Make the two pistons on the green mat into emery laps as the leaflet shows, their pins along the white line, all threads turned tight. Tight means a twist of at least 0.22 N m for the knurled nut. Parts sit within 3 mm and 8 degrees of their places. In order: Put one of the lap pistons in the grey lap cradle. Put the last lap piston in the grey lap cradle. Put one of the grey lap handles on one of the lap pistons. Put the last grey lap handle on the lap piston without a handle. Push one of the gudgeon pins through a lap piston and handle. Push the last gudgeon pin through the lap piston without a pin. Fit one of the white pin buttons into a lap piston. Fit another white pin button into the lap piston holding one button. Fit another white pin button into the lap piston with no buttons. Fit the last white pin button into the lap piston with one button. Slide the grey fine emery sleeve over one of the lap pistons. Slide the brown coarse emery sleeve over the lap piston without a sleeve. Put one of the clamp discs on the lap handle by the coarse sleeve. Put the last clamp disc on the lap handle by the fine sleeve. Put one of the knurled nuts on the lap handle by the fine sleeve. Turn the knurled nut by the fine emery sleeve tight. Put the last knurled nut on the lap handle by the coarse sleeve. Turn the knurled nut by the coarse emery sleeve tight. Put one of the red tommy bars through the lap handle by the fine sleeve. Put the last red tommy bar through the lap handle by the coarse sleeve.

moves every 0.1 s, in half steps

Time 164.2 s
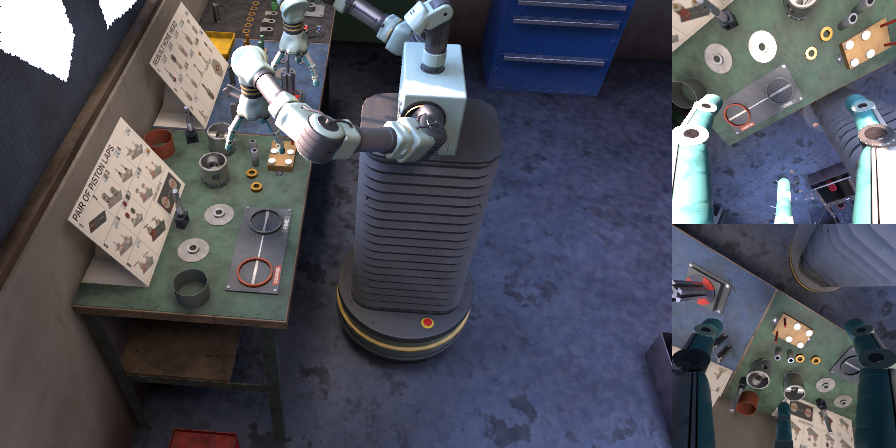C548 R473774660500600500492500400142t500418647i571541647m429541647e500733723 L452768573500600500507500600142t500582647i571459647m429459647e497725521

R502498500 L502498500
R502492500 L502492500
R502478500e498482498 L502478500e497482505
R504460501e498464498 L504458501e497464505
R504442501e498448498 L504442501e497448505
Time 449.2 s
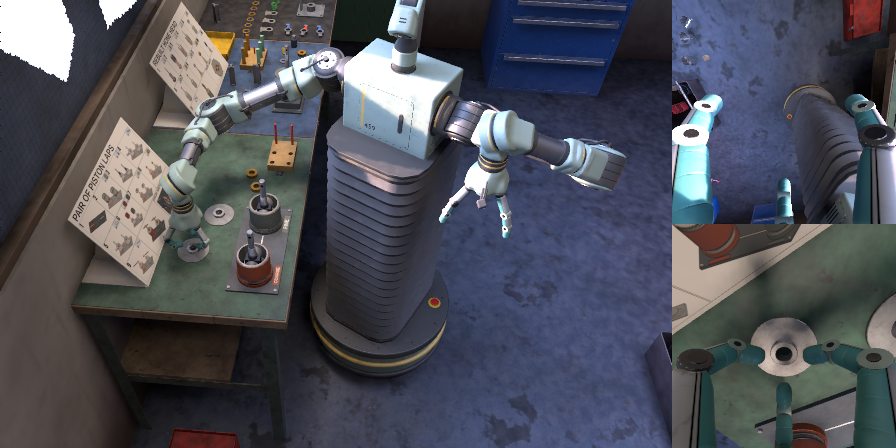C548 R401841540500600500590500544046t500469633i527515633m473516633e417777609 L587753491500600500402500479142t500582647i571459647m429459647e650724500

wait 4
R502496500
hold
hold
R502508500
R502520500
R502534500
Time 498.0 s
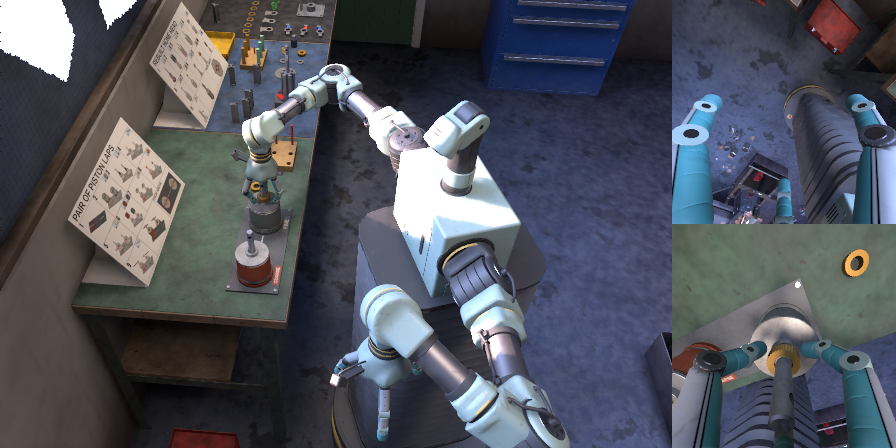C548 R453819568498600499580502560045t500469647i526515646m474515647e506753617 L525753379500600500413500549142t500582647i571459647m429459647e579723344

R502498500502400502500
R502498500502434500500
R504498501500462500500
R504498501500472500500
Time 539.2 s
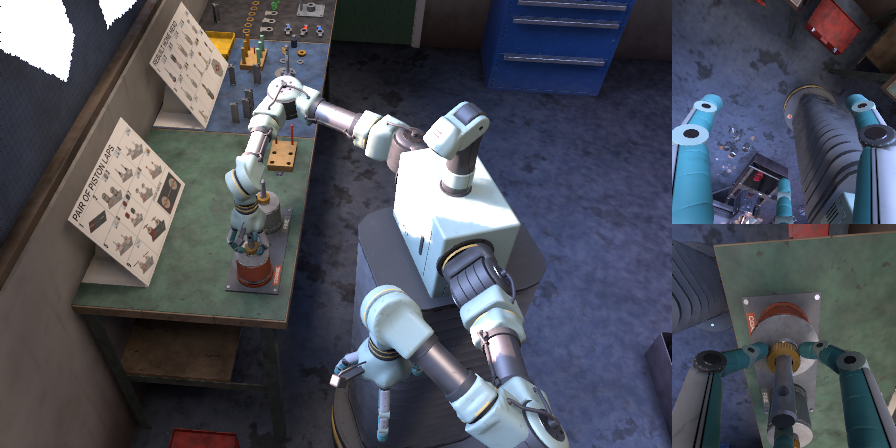C548 R449818519500600499416500554040t500471646i524514647m476514646e473742584 L526753379500600500413500549142t500582647i571459647m429459647e579724344

R502498502500360502500t500499500i502501500
R502498500500358502500t500499501i502501500m498501501
R502498500500358502500
R502498500500360502500
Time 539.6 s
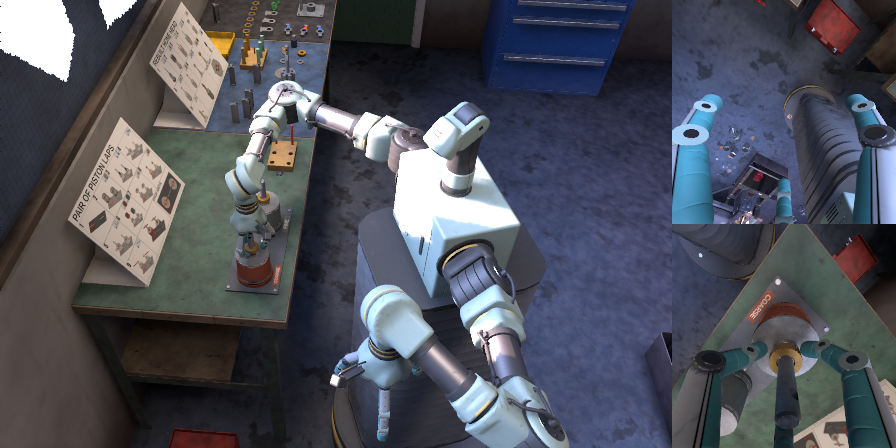C548 R449818519500600498403500476044t500470646i526515647m474515647e473746585 L526753379500600500413500549142t500582647i571459647m429459647e579724344

R502498500500360502500
R502498502502360502500
R502498502502358502500
R502498502500358502500
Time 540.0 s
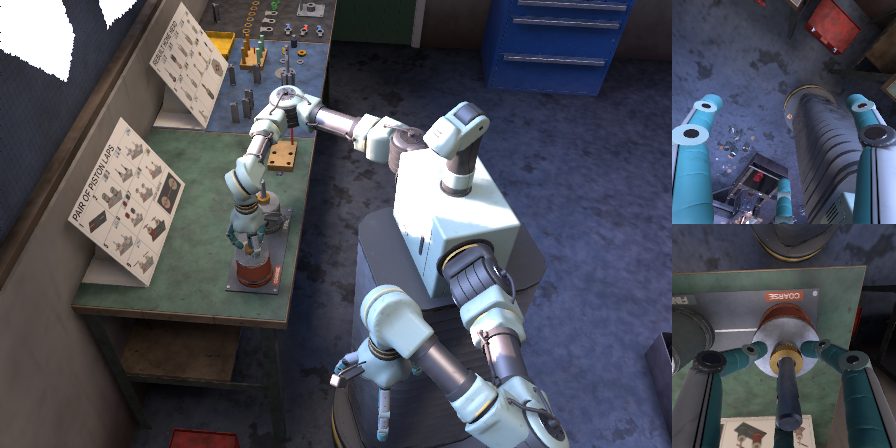C548 R449818519500600499449499414044t500470646i526515647m474515647e474750585 L526753379500600500413500549142t500582647i571459647m429459647e579724344

R502498500500358502500
R502498502500358502500
R502498500500358502500
R502498500500360502500
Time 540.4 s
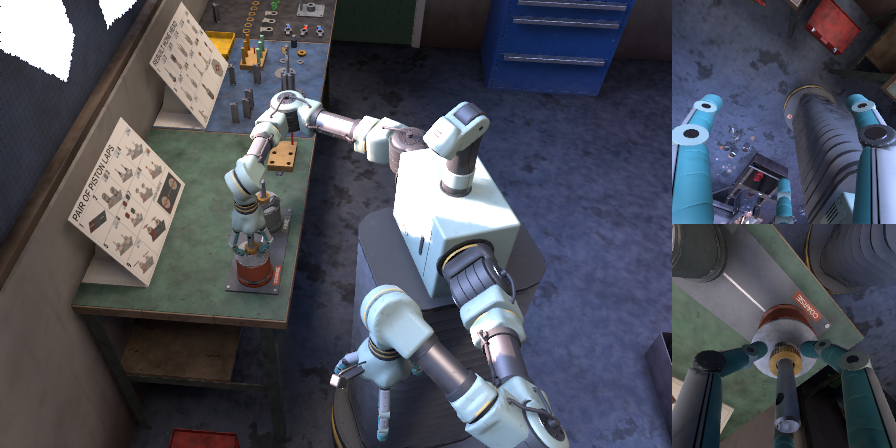C548 R449818519500600498527498404044t500470646i526515647m474515647e474754586 L526753379500600500413500549142t500582647i571459647m429459647e579724344

R502498500500360502500
R502498500499360504500
R502498502499358504500
R502500502499358504500
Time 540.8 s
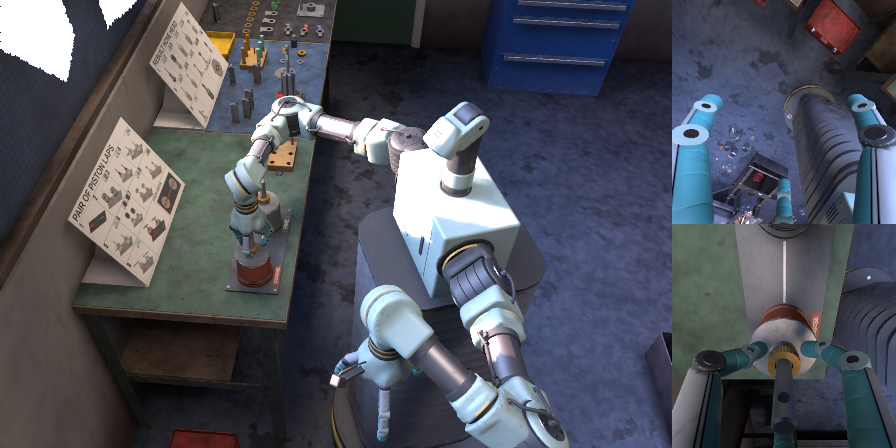C548 R449818519500600498588499453044t500470646i526515647m474515647e475758586 L526753379500600500413500549142t500582647i571459647m429459647e579724344

R502498502502358502500
R502498500502358502500e502534492
R502498500502358502500
R502498500500360502500
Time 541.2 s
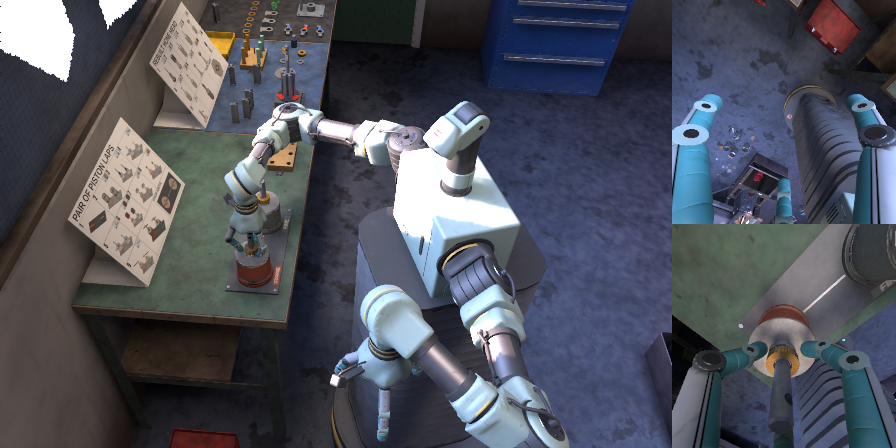C548 R449818519500600499595500531044t500470646i526515647m474515647e475763585 L526753379500600500413500549142t500582647i571459647m429459647e579724344

R502498502500360502500
R502498502500358502500
R502498502500358502500
R504500501500362502500
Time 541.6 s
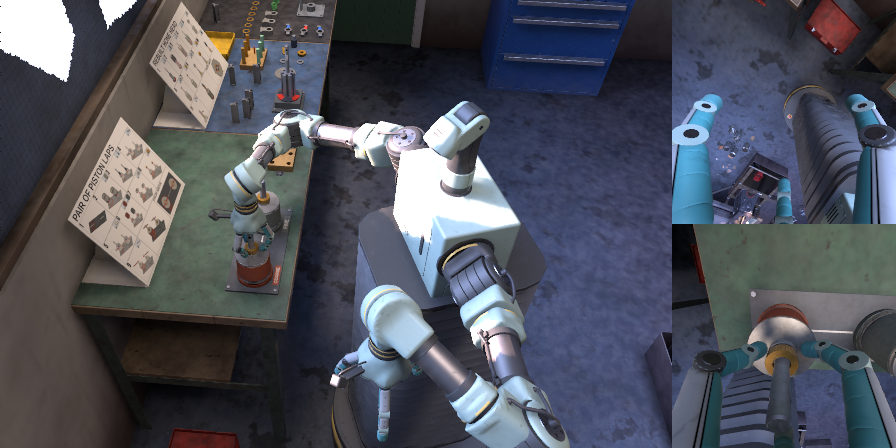C548 R449818519500600499544501590044t500470646i526515647m474515647e476768584 L526753379500600500413500549142t500582647i571459647m429459647e579724344

R502498500500374502500
R502498500500394502500
R502498502500430502500
hold
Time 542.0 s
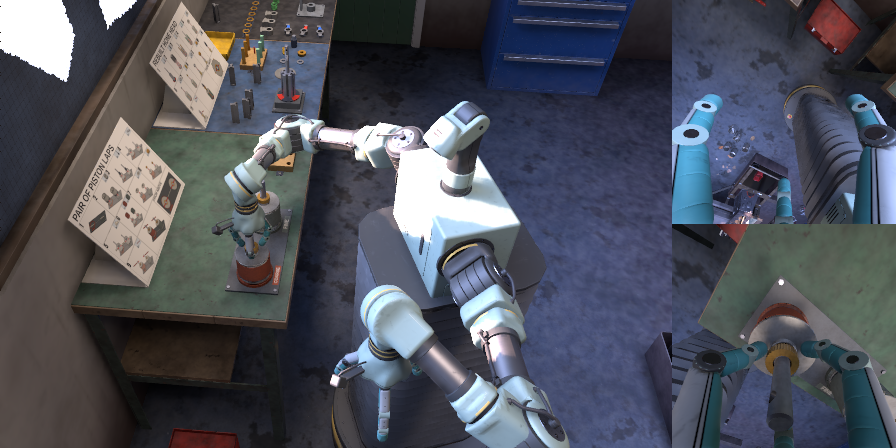C548 R449819519500600499492501600044t500470646i526515647m474515647e476772584 L526753379500600500413500549142t500582647i571459647m429459647e579724344

hold
R502498500500496500500
hold
hold
hold
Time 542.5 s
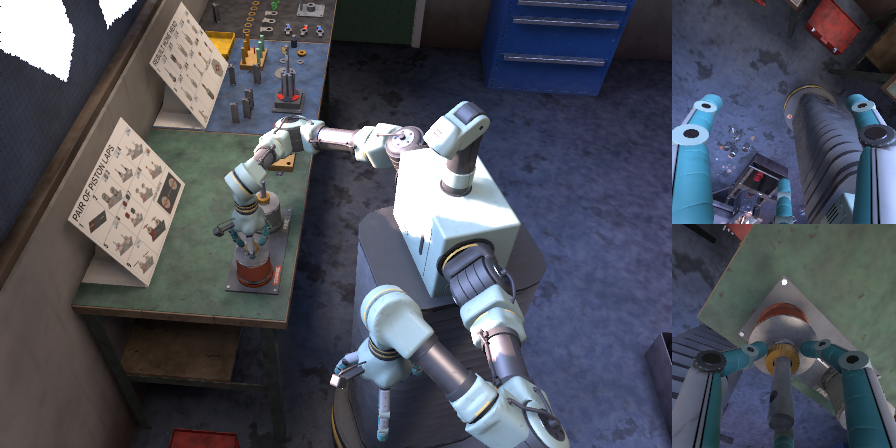C548 R449819519500600499486501599044t500470646i526515647m474515647e477772583 L526753379500600500413500549142t500582647i571459647m429459647e579724344

Rt500504500i496498500m505497500
R502500502
Rt500504500i496498500m505497500
Rt500499500i495498500m505497500
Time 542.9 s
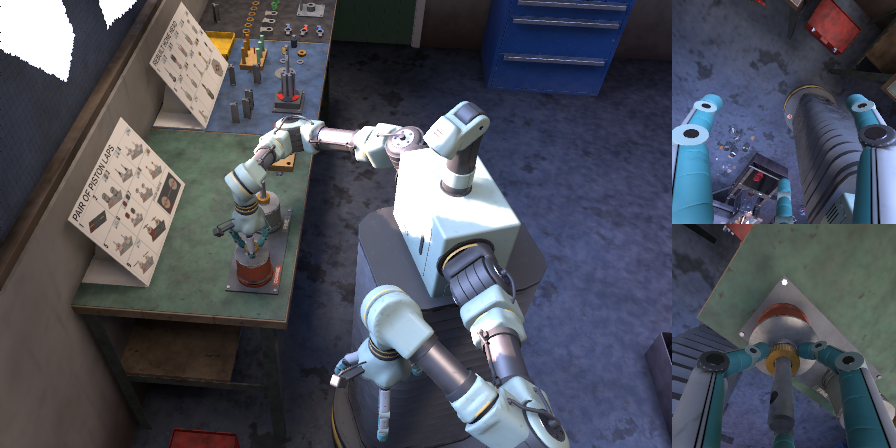C548 R449819519500600499486501599036t500473647i523513647m478512647e477772583 L526753379500600500413500549142t500582647i571459647m429459647e579724344

Ri496498500m505497500
R502498502500508500500t500502500i499499500m502499499
R502500500500544500500t500508498i494496497m508496496e498498498
R502500500500588500500t500513496i487493494m514493493
R502498502500620500500t500515494i483491491m517490491
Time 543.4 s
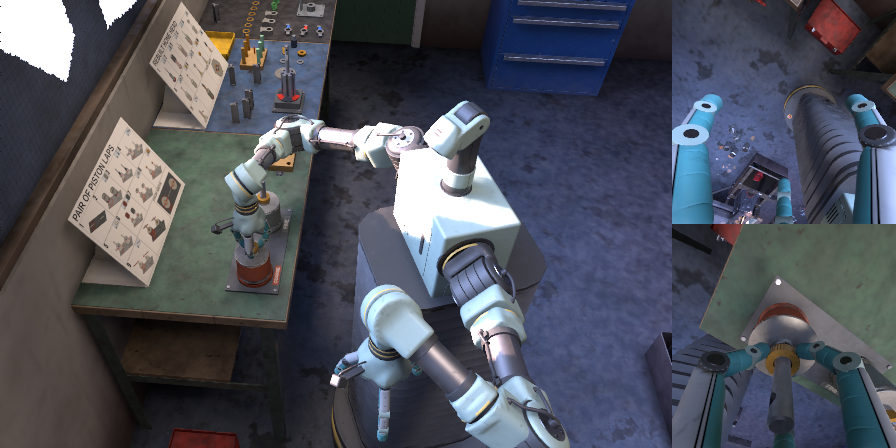C548 R449819519500600499506501600033t500474647i521511647m481512647e476771584 L526753379500600500413500549142t500582647i571459647m429459647e579723344

R502498502500634498500t500511495i486493493m513490493
R502498502498638498500t500510496i488494495m511491494
R499498504498640498500t500511496i487494494m513490493
R499498504500642498500t500510497i489495495m511491494
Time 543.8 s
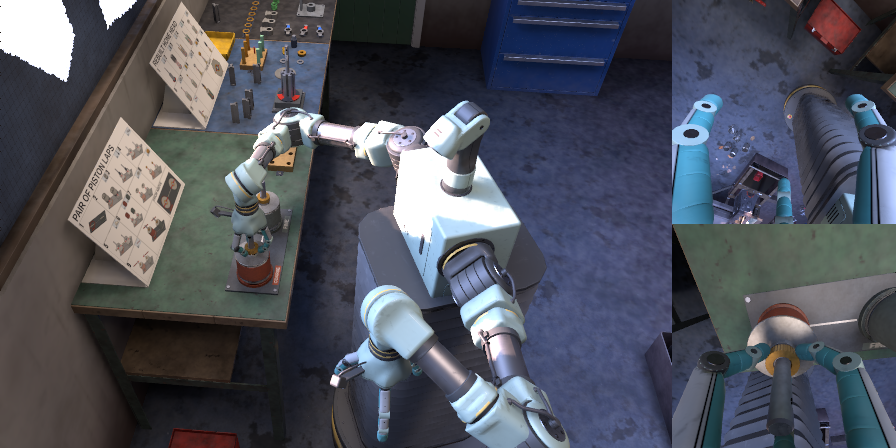C548 R449819519500600499567501574032t500474646i521511646m480512647e476766585 L526753379500600500413500549142t500582647i571459647m429459647e579723344

R499498504500642498500t500511496i487493494m513490493
R501498504500642498500t500513495i486492493m515489492e496478501
R501498504500642498500i485492493m516488491
R501498504500640498500
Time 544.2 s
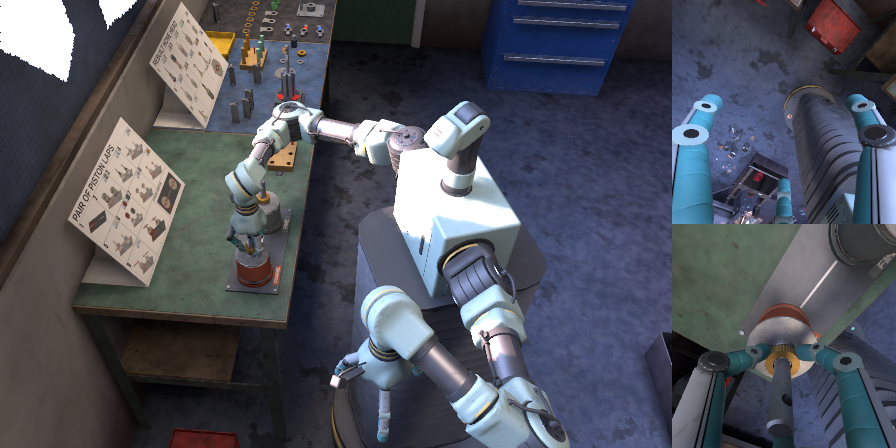C548 R449819519500600498600500493032t500474646i520512646m480512647e475762585 L526753379500600500413500549142t500582647i571459647m429459647e579724344

R501498504500640498500i486492493
R501498504500640498500
R501498506500642498500
R501498506500642498500
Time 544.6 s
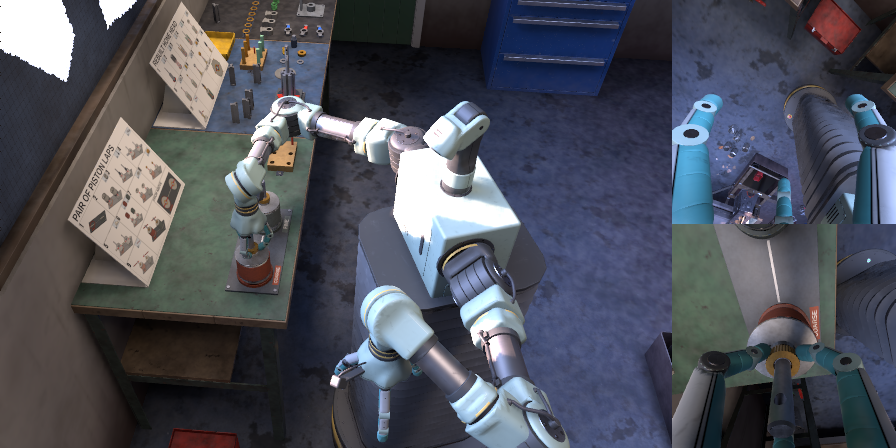C548 R449819518500600498565499424032t500475646i520512646m480512647e474758585 L526753379500600500413500549142t500582647i571459647m429459647e579724344

R501498506500642498500
R503498507500640498500
R503498507500640498500
R503498505498640498500
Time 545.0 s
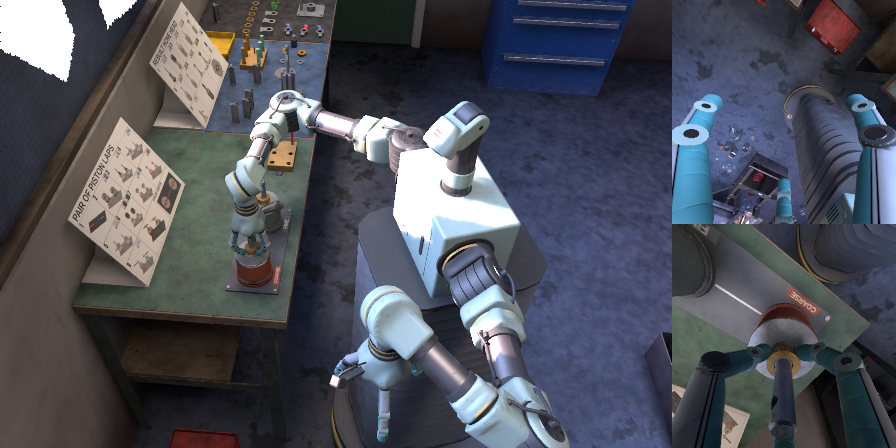C548 R449819519500600499490499400032t500475646i520512646m480512647e474753585 L526753379500600500413500549142t500582647i571459647m429459647e579724344

R503498505498642498500
R503498505498642498500
R503498505498642498500
R504498503501640496500
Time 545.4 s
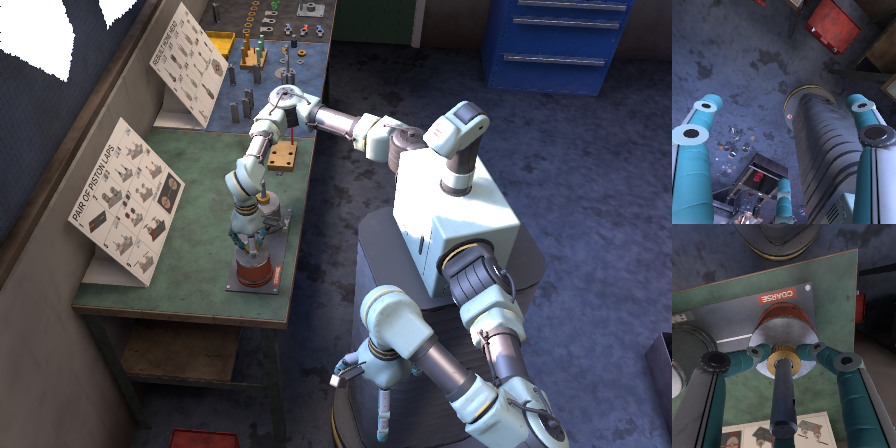C548 R449819519499600498421498438032t500475646i521512646m480512646e474749585 L526753379500600500413500549142t500582647i571459647m429459647e579724344

R504498503501640496500
R504498503500640498500
R504498503498640498500e498484498
R504498503498642498500
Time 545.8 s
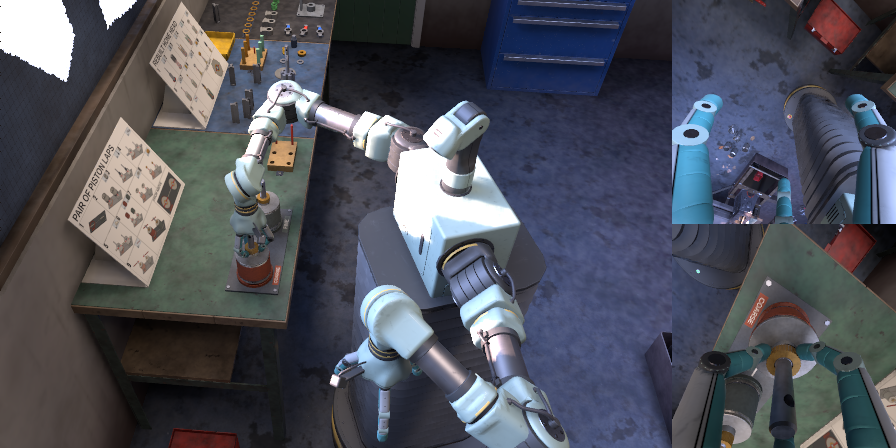C548 R449819519500600499401500513032t500475646i521512646m481512646e473745584 L526753379500600500413500549142t500582647i571459647m429459647e579724344

R504498503498638498500
R504498503500626498500
R504498501500606498500i484492492m514487492
R504496501500570500500t500510496i486493494m512488493
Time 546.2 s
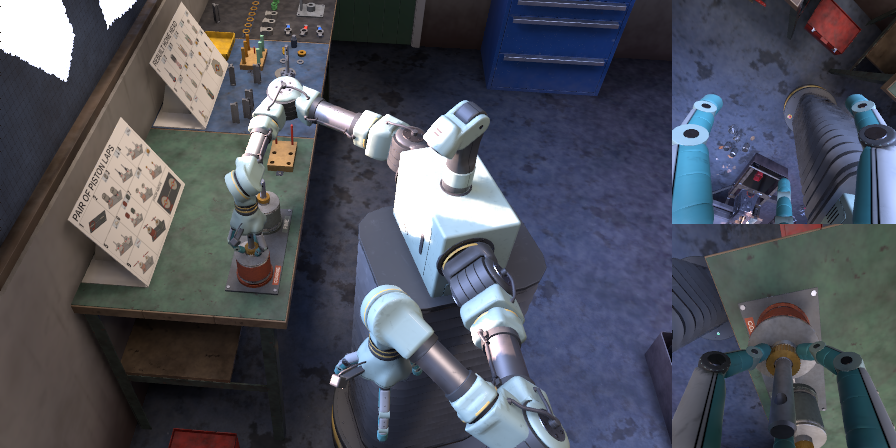C548 R449820519500600499435501576032t500475646i521511646m481512646e473742584 L526753379500600500413500549142t500582647i571459647m429459647e579723344

Rt500509497i488494495m510489495
R502496502500514500500t500508497i489495495m509490495
Rt500509497
Ri489495496
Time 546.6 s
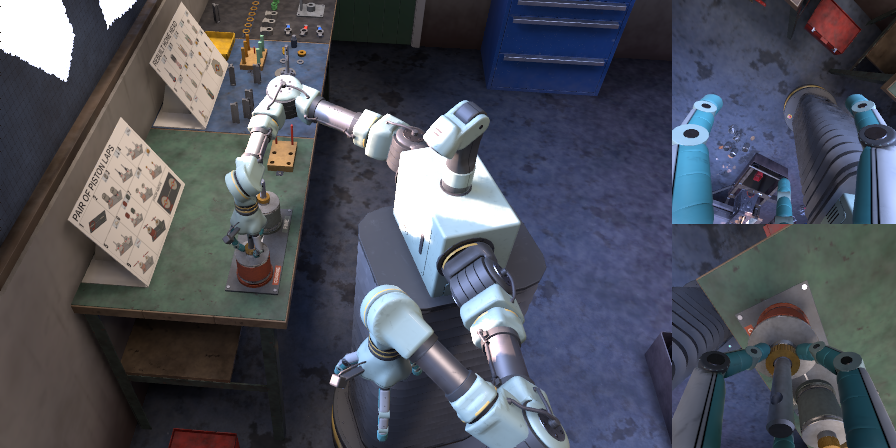C548 R449819519500600498448501585032t500474646i521511646m480511646e473741584 L526753379500600500413500549142t500582647i571459647m429459647e579723344

hold
Rt500505498i494498498m505495498
Rt500500499i500500499m501500500
Rt500499500i501501500m499501500
R504496501t500498500i502501500m498501500
R502496500500476502500t500497500i503502500m497501500
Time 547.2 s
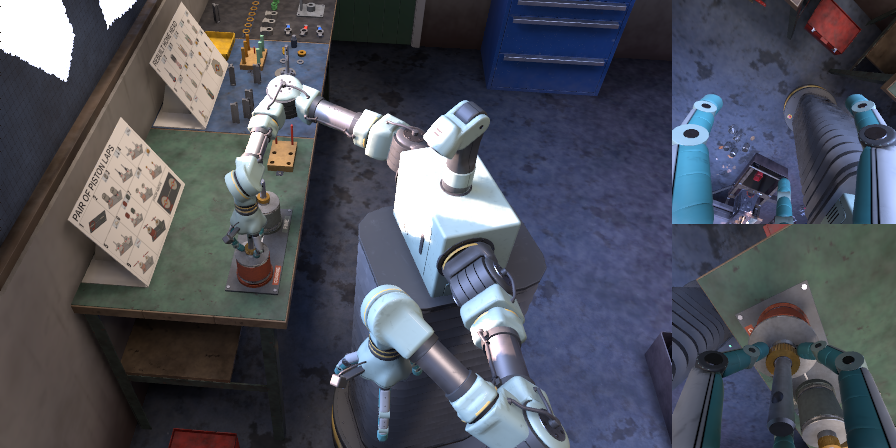C548 R449819519500600499447501585037t500471646i523513646m478512647e473741584 L526753379500600500413500549142t500582647i571459647m429459647e579723344

R502496500500432502500
R502496502500394502500t500499500m497502500
R502498502500370502500i501501500m497502500
R502498500500364502500i501501500
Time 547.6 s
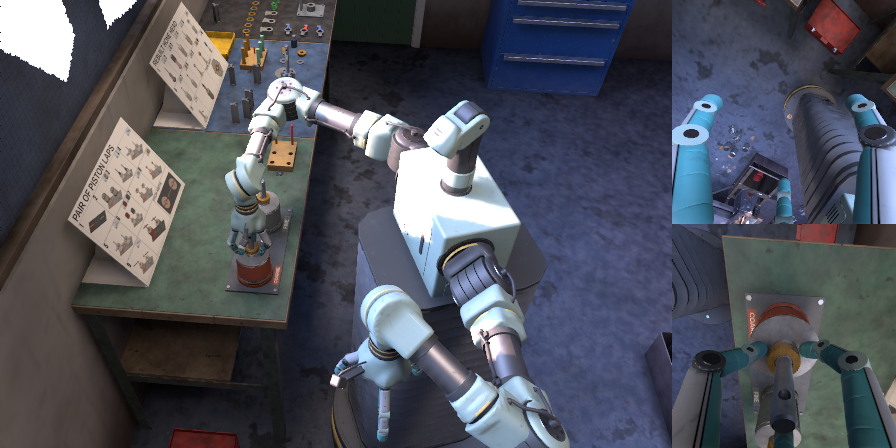C548 R449819519500600498410501543043t500470646i525514646m475514647e473743584 L526753379500600500413500549142t500582647i571459647m429459647e579723344

R502498500500360502500
R502496500502360502500i501501500
R502498500502358502500
R502498500500358502500
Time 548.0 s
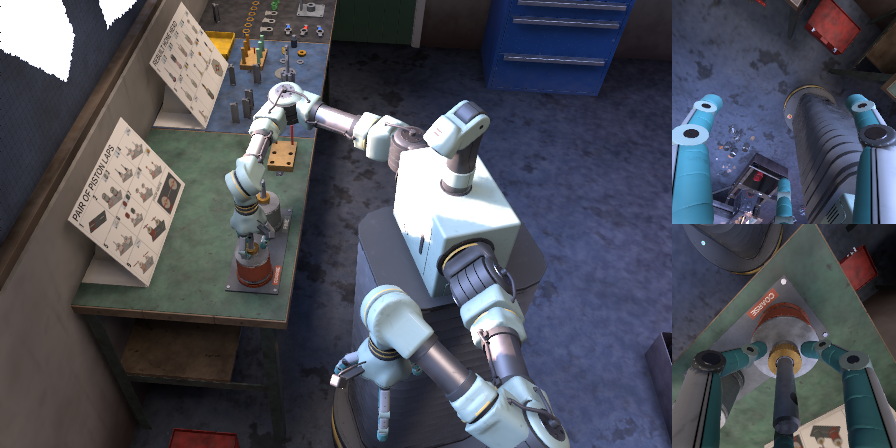C548 R449819519500600499406499465044t500470646i526515646m474515647e473747585 L526753379500600500413500549142t500582647i571459647m429459647e579723344

R502498500500358502500
R502496500500360502500
R502496502500360502500
R502498502500360502500
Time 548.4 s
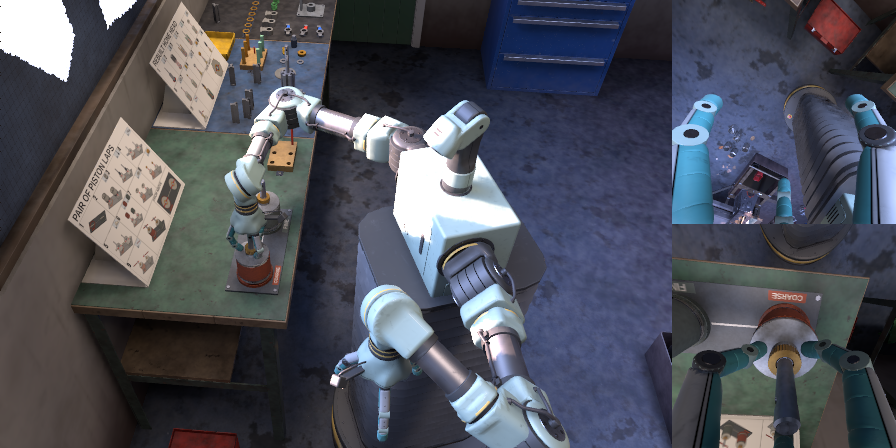C548 R449819519500600498460499408044t500470646i526515646m474515647e474751585 L526753379500600500413500549142t500582647i571459647m429459647e579723344

R502498500500360502500
R502498500501358504500e501536496
R502496500499358504500
R502498500500358502500
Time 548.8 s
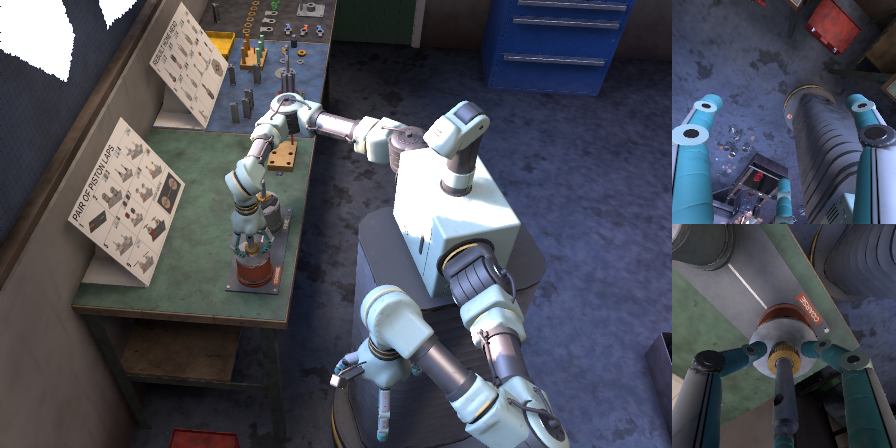C548 R449819519500600498539498408044t500470646i526515646m474515647e474756585 L526753379500600500413500549142t500582647i571459647m429459647e579724344

R502498502500360502500
R502498502502360502500
R502498502501360504500
R502496500499358504500
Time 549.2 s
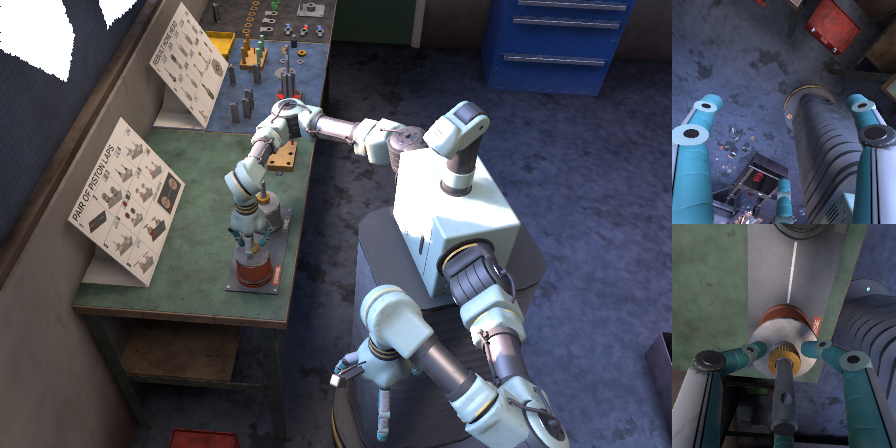C548 R449819519500600499593500463044t500470646i526515646m474515647e475760585 L526753379500600500413500549142t500582647i571459647m429459647e579724344

R502498500500358502500
R502496500500358502500
R502498502502360502500
R502498500500360502500
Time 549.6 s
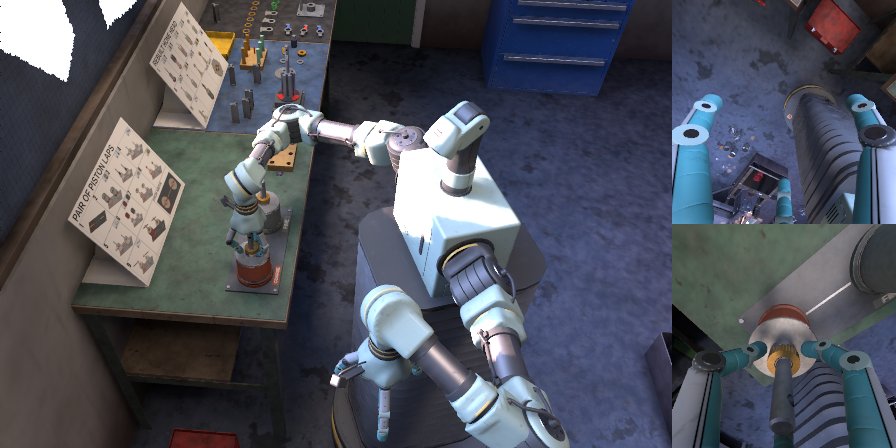C548 R449819519500600499595501532044t500470646i526515646m474515647e475764585 L526753379500600500413500549142t500582647i571459647m429459647e579724344

R502498500500360502500
R502498502500360502500
R502496502499358504500e504534491
R502496502500366502500
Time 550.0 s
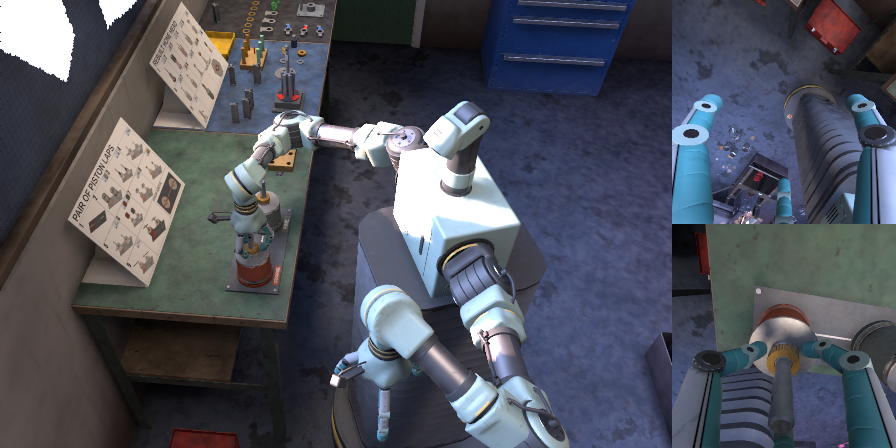C548 R449818519500600498533502594044t500470646i526515646m474515647e476769584 L526753379500600500413500549142t500582647i571459647m429459647e579724344

R504498501500382502500
R502498502502412502500
R502498502500448502500
hold
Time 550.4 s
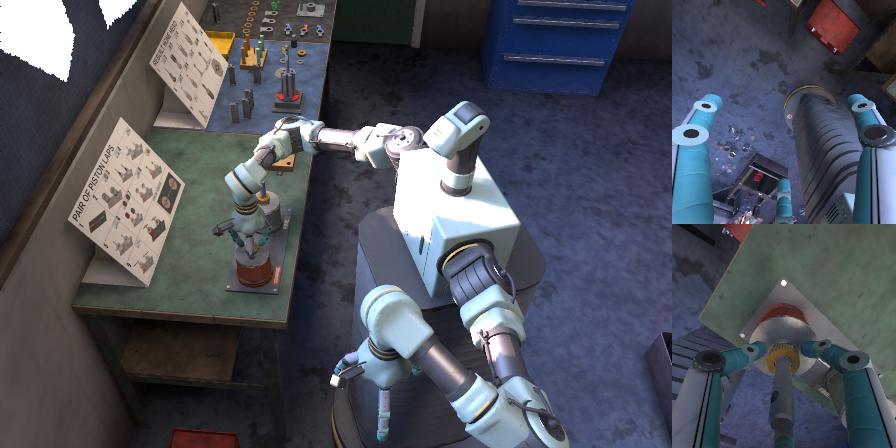C548 R449818519500600499488501599044t500470646i526515646m474515647e476772583 L526753379500600500413500549142t500582647i571459647m429459647e579724344

hold
hold
hold
R502498500t500504500i497498500m504498499
R502500500i496498500m505497500
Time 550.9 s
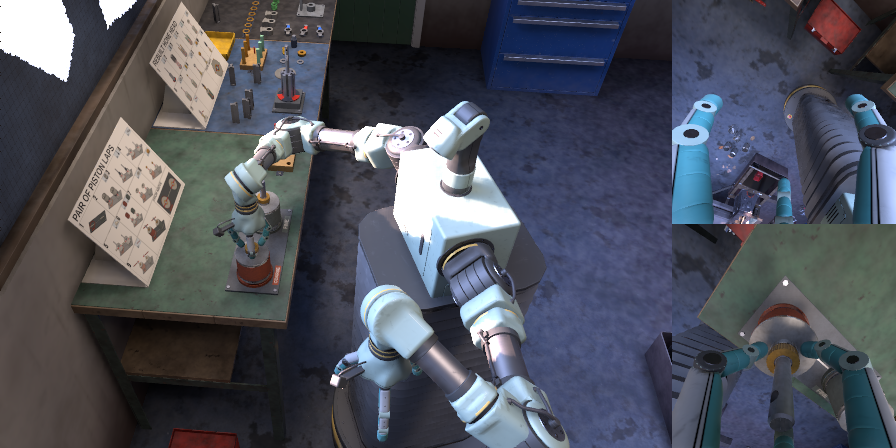C548 R449819519500600498485502599041t500472646i525515646m476514646e477773583 L526753379500600500413500549142t500582647i571459647m429459647e579724344

Rt500504500i496498500
Rt500504500i496498500m504498500
Rt500499500i496498500m501500500
R502498502500508500500t500501500i499499500m502499499
R502498502500544500500t500506498i494496497m508495497
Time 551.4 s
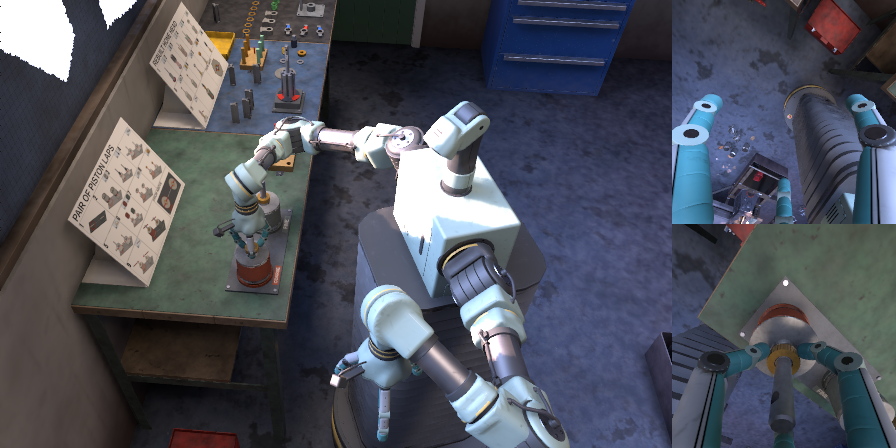C548 R449819519500600498485502599036t500473647i522513647m478513647e477773583 L526753379500600500413500549142t500582647i571459647m429459647e579724344

R502498502500588498500t500511496i489493495m513492494
R502498500500620498500i489494495e494478501
R502498502500634498500t500509497m511492495
R502498502500638498500i489495496
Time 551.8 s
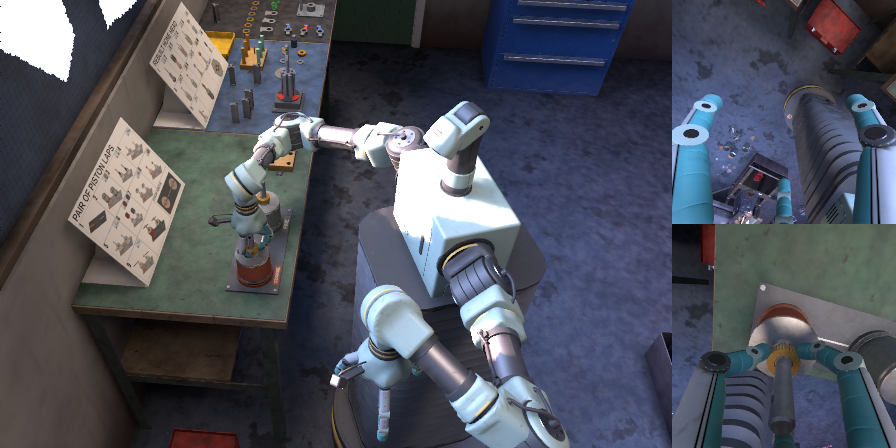C548 R449819519500600499532501595033t500475646i522512646m480513646e476769584 L526753379500600500413500549142t500582647i571459647m429459647e579724344

R502498502500640498500i488495495
R502498502500642498500t500511496i487494495m513490494
R502498502500642498500t500510496i489495495m511491494
R502498502500642498500
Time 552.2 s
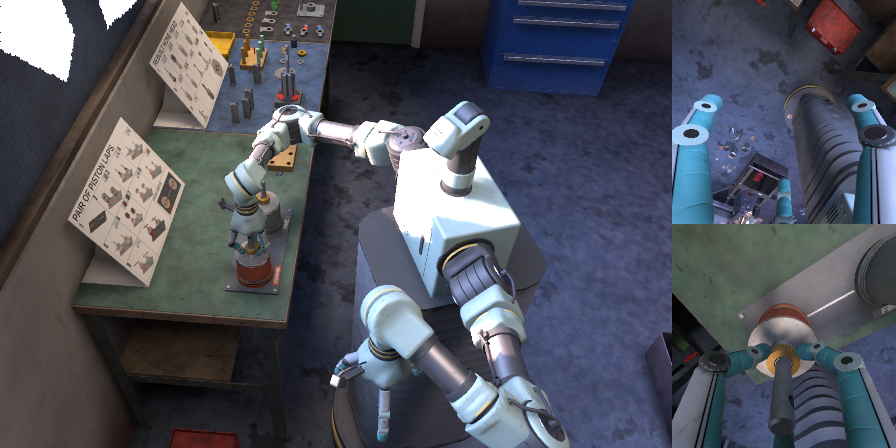C548 R449819519500600499590500543033t500475646i521512646m479512647e475764585 L526753379500600500413500549142t500582647i571459647m429459647e579724344

R502498502498642498500t500511496i488494494m514490493
R502498502498642498500t500512495i486493493m515489492
R502498502500640498500i485492493m516489492
R502498502500640498500e496480499
